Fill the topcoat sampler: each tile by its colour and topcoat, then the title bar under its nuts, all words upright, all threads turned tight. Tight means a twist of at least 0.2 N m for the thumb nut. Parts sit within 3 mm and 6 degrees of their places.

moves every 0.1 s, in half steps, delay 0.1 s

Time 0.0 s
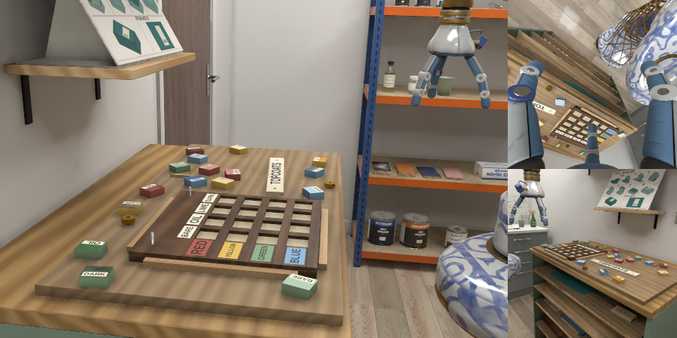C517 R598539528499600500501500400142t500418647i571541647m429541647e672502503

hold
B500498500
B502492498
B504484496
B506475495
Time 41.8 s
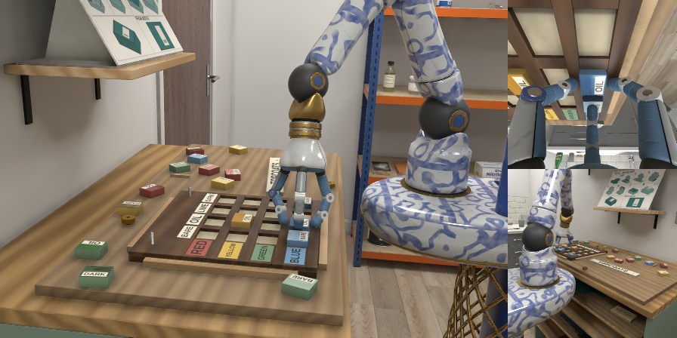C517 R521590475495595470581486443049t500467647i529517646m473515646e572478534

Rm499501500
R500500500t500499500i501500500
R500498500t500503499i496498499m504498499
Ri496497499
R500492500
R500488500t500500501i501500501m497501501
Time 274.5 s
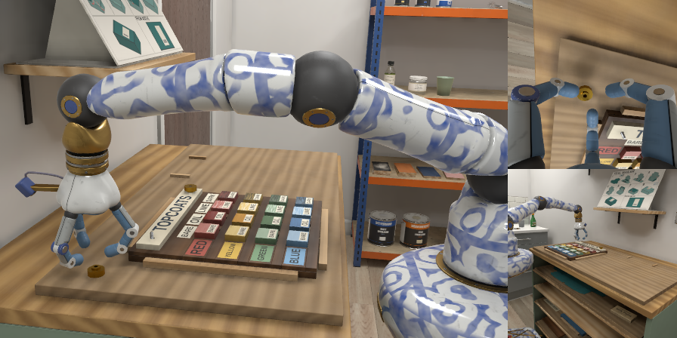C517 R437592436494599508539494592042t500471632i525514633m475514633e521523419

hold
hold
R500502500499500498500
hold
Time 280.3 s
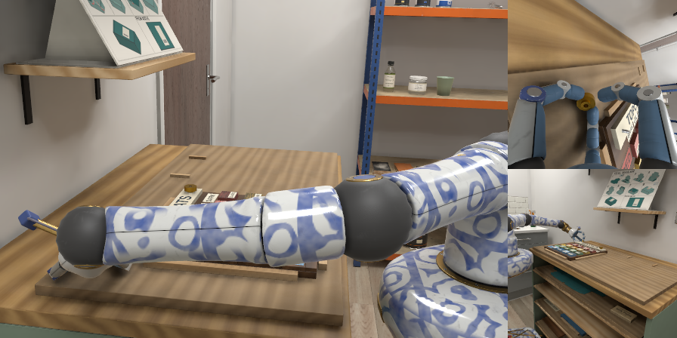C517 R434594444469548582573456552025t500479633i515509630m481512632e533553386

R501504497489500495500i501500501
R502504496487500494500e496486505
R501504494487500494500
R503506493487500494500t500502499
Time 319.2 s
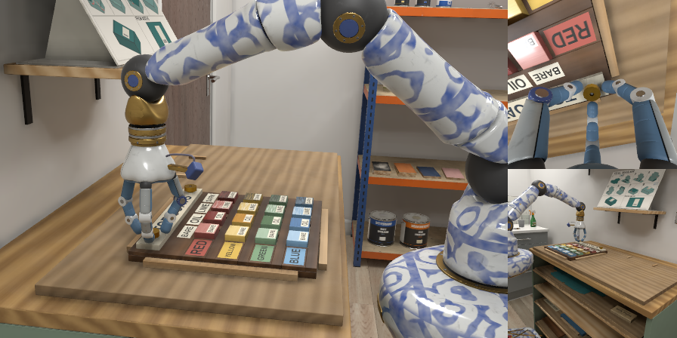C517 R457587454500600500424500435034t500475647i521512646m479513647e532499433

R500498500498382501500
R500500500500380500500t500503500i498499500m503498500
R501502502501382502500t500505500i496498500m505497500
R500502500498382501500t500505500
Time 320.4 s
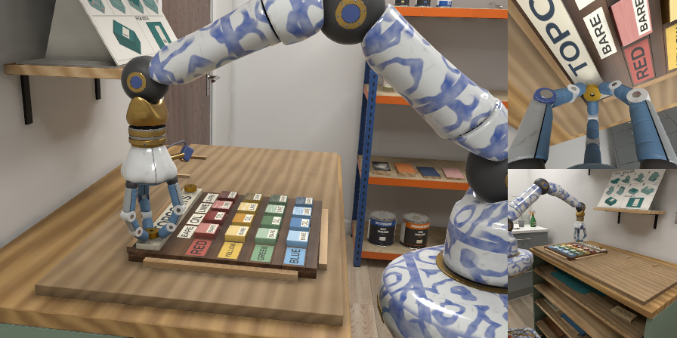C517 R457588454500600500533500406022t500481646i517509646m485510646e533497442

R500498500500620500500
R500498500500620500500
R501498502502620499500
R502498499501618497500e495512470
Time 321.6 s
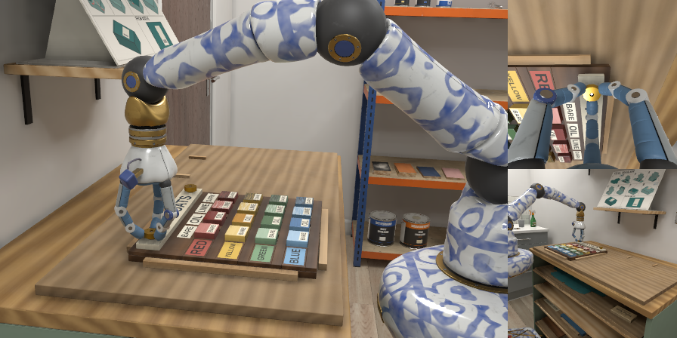C517 R457588454499600500428500569021t500481646i516510646m484509646e530503425

R501498497499620498500
R499498498502618499500
R499498498502618499500e493522476
R499498498500618500500
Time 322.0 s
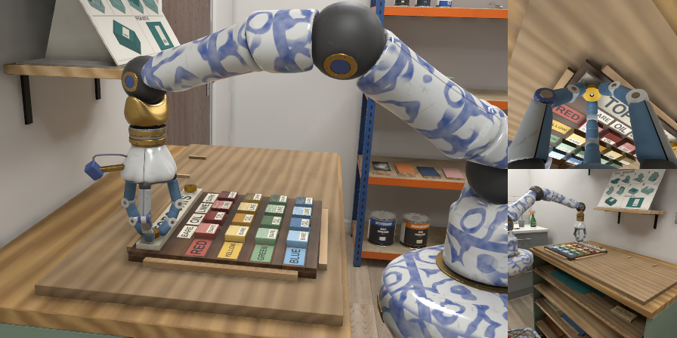C517 R457588454500600500508500600021t500481646i516510646m484509647e529507420

R499498498500620500500i494495497
R499498498500612500500
R499498498500570500500e496516486
hold
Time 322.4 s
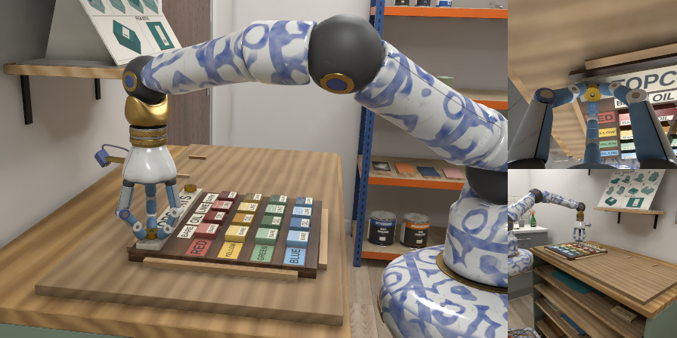C517 R457588454499600500579501561022t500482646i516510646m484510647e528511416

hold
hold
R499498498500490500500t500503499i497497498m504496498
R499498498500474500500t500501500i499500500m501500500
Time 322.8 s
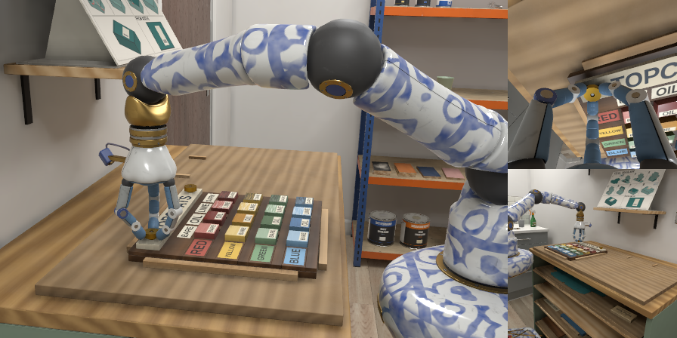C517 R457588454499600500581501558022t500482646i516510646m484510647e527513415

R500496500500436500500t500499500i501500500m499501500
R500496500500400500500t500498500i501500500m498501500
R500498500498384501500t500497500i502500500
R501498502498382501500t500497500i503501500m498501500e505482518
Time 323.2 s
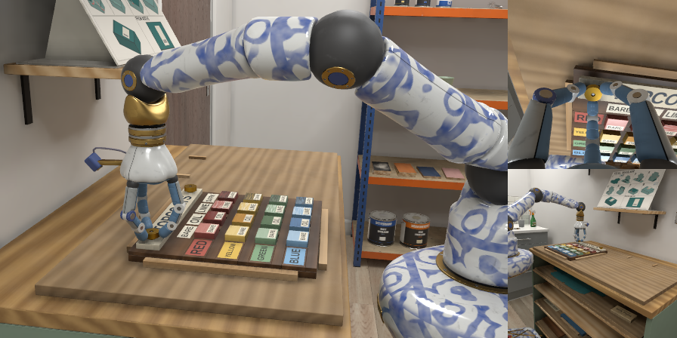C517 R457588454500600500539500592025t500480646i517512647m482511647e528510417

R501500502498384501500t500497500m497502500
R500500500500384500500i503501500
R500498500501382502500t500498500
R500498500498382501500
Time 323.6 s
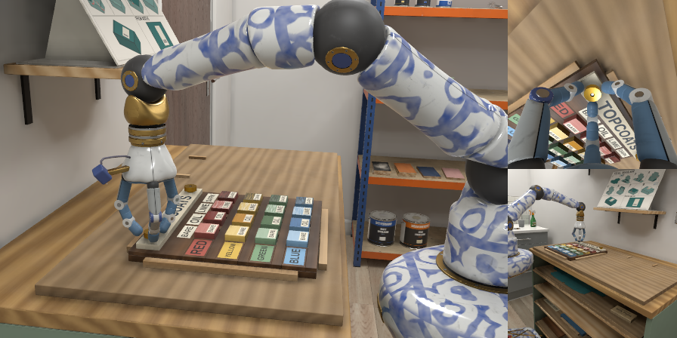C517 R457588454500600500455500589032t500477646i520513647m479513647e529506422

R500500500498384501500i501500500e503486522
R501500502498384501500t500502501i497497500m503498500
R500500500498382501500t500504501i495496500m505496500
R501500502500382500500t500504500m505496499
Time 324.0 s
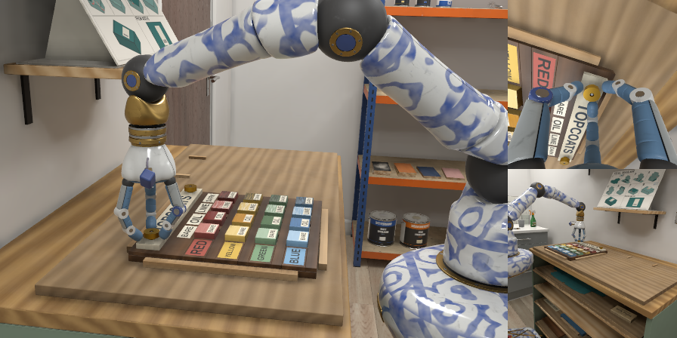C517 R457587454499600499402500522031t500477647i520512647m480512647e530502427

R500502500500382500500t500505500i495497500m505497500
R500502500498392501500t500504499i495497498m505497498e503494519
R500500500498442501500t500507497i492495496m509496496
R500500500500500500500t500507497i491494495m511496495
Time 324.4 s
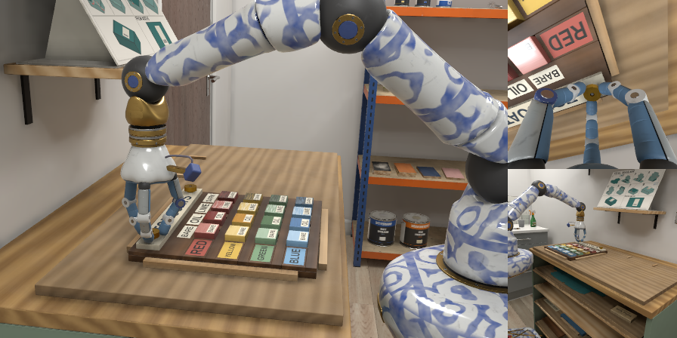C517 R457588454500600499416499445023t500481647i516510647m483509647e531500432

R500500500500558500500t500506497i493495496m509497496
R502498499502598499500t500504498i495496497m507498497
R501498497502614499500t500505498i493497497
R499500498500618500500i492496496m507496497
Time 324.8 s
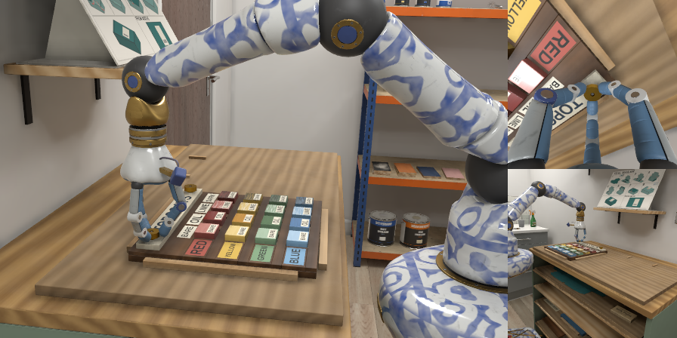C517 R457588454500600500400500491022t500481646i517509647m484509647e531501430

R499498498500618500500t500506498i491496496m508496496e495516470
R499498498502618499500t500507497m509496496
R499498498502618499500
R499498498500616500500
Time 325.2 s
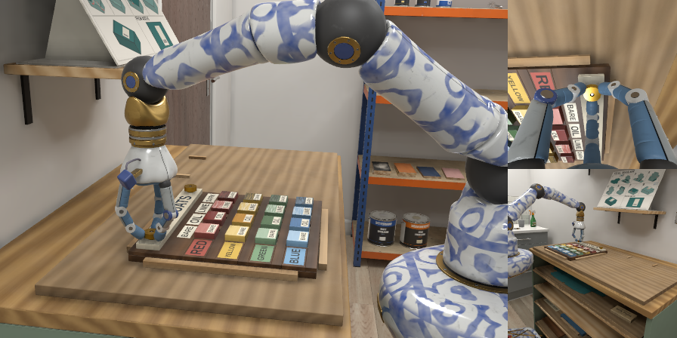C517 R457588454500600500430500571021t500481646i516509646m484509647e530504424

R499498498500616500500
R499498498500618500500e492522474
R499498498500618500500
R498498501502618499500
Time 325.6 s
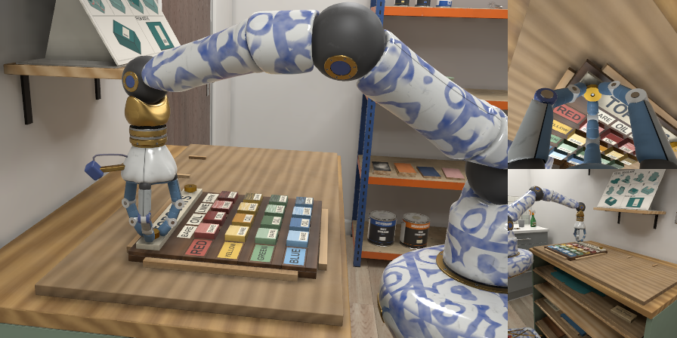C517 R457588454500600499510501600021t500482646i516509647m484511647e529507420

R500498500501618497500t500505498i490497496m507491495
R500500500502610499500t500503499i490501497m505489496
R502500499500568500500t500502499i491504497m503489496
R502498499500524500500t500503499i490505497m503488496
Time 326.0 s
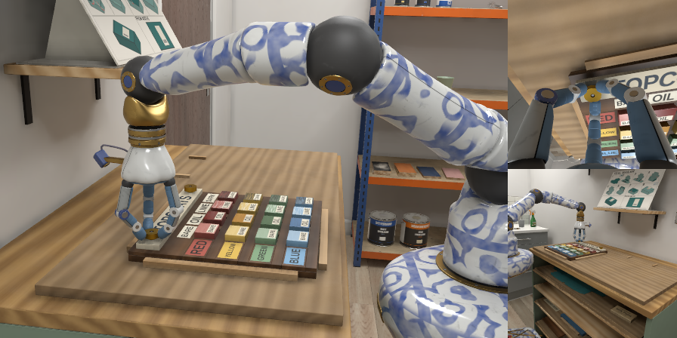C517 R457588454500600500579500562021t500482646i517505646m486514647e527512416

R502498499500504500500i488505497m504487496
Rt500505498i487504496m505486495
R499500498500498500500t500504498i492499497m505491496
R499500498500490500500t500502499i499497499m502498499e498504497
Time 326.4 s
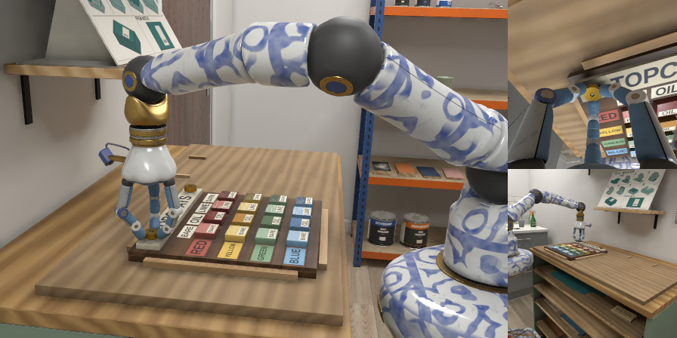C517 R457588454500600500582500558021t500481646i514512646m485511646e527512415

R500498500500474500500t500499500i503498500m500501500
R500498500500438500500t500499500i503498500m499502500
R500496500498402501500t500498500i504498500m498502500
R500496500498386501500t500497500i503499500m498502500
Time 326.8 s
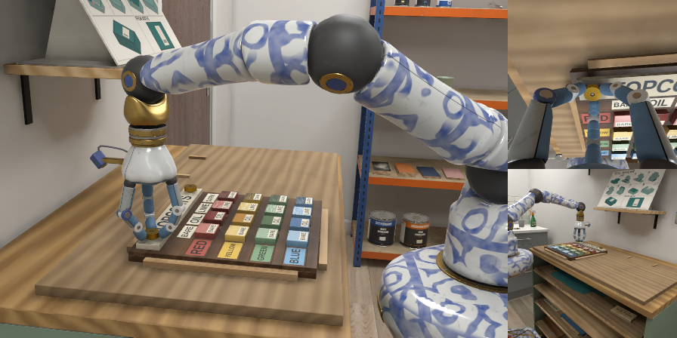C517 R457588454500600500558500581025t500480646i517512647m484513647e528511416

R500498500498384501500t500499500i500499500m501496500e507482517
R500502500499384503500i500500501m503495500
R500504500501384502500t500499500i499500500m503495500
R501502502500384500500t500502499i496498498m503497498
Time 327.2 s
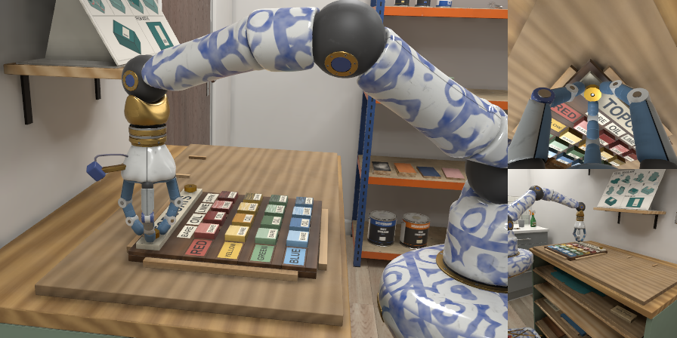C517 R457588454499600500476500597026t500479646i518510647m483511647e529507420

R500502500498392501500t500509496i488493493m512493493e504488521
R500502500498440501500t500516493i481489489m520490488
R501500497500496500500t500516493i480487488m522489487
R500500500502534499500t500513494i484487490m519491489
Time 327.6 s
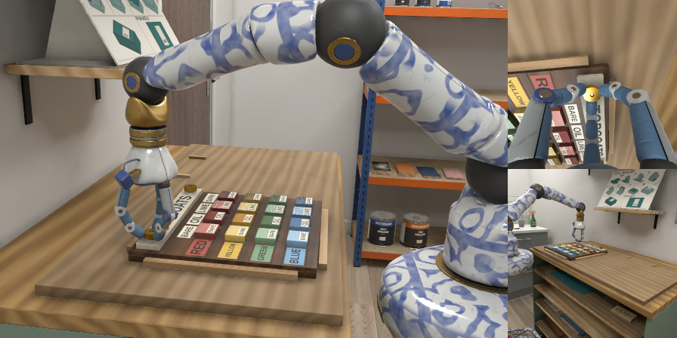C517 R457588454499600500426500568020t500482645i514511645m484508646e530504424

R500500500500552500500t500514493i483486489m521489487
R501498497500558500500t500512494i485489491m516489490
R501500497500560500500t500510495i486493492m513489492
R499500498500562500500t500512495i482493491m513486491
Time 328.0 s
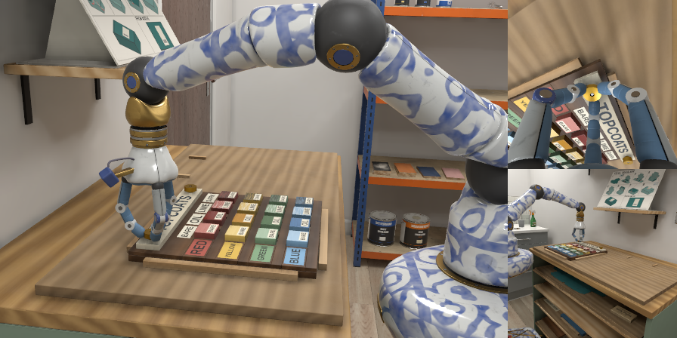C517 R458588454499600500456500590020t500481645i517507645m487511645e530505422

R499500498500562500500t500514493i479493489m515484489
R497500499500560500500t500515493i477494488m515482488
R497500499500556500500e495514484
R500500500499536498500t500512494i480499491m513484490
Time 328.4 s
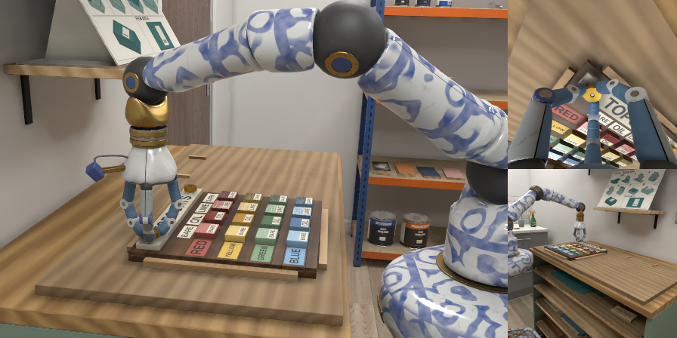C517 R457588454499600500499500600019t500482645i516504645m486511645e529507420

Rt500513494i478500490m514482489
Rt500514493i477501489m515479487
Ri476501489
R502498499500506500500i476502489m514478487
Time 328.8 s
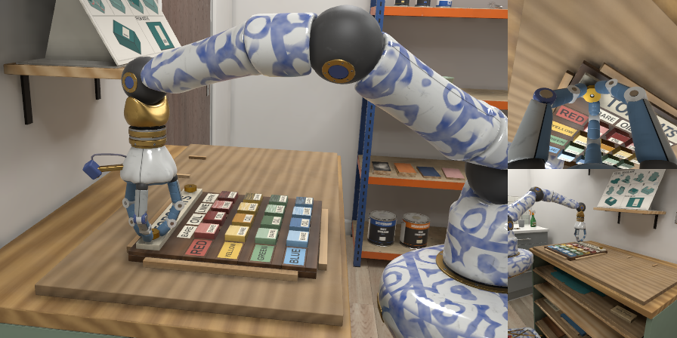C517 R457588454500600499509501600019t500482645i516504645m486512645e528508419

R502498499500528500500
R502500499502552499500i475504489m513477488
R502500499502562499500
R500498500500560500500i474505488m513477487
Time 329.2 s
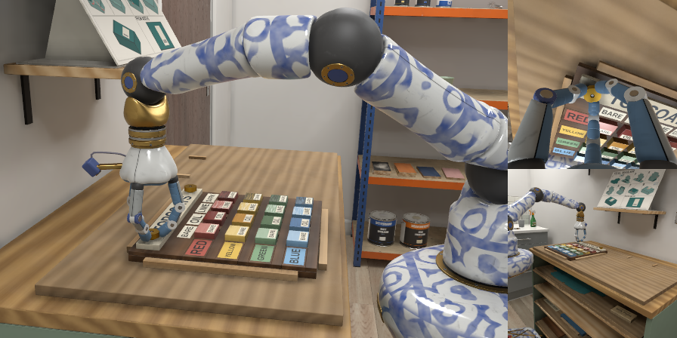C517 R457588454500600500533500594019t500483645i517503645m485511646e528509418

R501498502500540500500
R503500501t501513494i474506489m513475487
hold
hold
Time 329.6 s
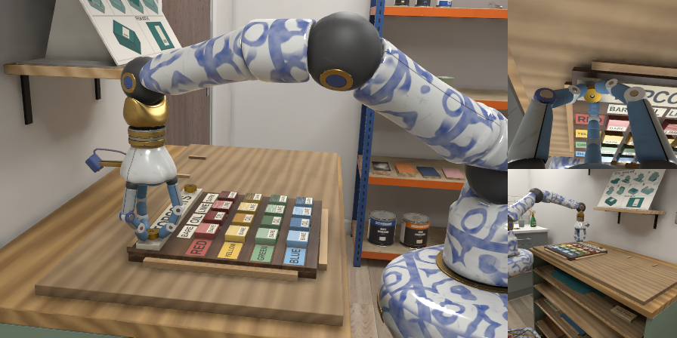C517 R457588454500600500553500585019t500483645i516503645m485512646e528510417

R502500499500486500500t500507497i487503495m509488494
R499500498500472500500t500500499i500499500m501500500
R499498498500478500500t500499500i501500500m500501500
R500496500t500498500i501500500m499501500
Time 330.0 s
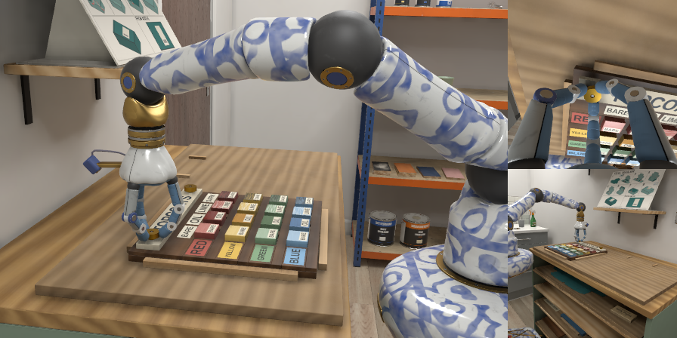C517 R457588454500600500542500591021t500482645i517504645m484512646e528510418

R500492500t500498500i501501500m499501500
R500488500t500497500i502501500m498501500
R501484502t500495501i505506501m494501500
R504480502t500494501i505507501
